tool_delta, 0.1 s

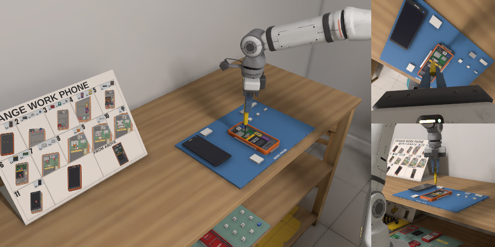R 205 633 993, 0 100 0, 11 0 99, 13. Camera 775, 0 58 82, 100 0 0

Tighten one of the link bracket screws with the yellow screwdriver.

R500500500500500444494
